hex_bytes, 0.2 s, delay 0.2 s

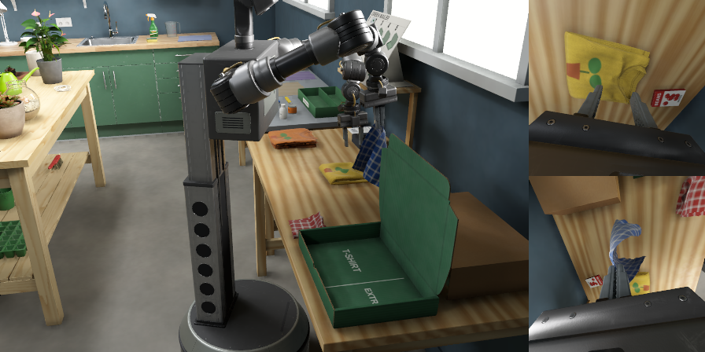R 371 529 1584, 13 99 2, -97 13 -22, 2. L 344 707 1891, 7 99 -13, 99 -5 15, 50. Base. Camera 1658, -1 41 91, 100 2 0

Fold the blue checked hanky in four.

80C7DE7C080A811832FFF8008008008008008008BE800800800
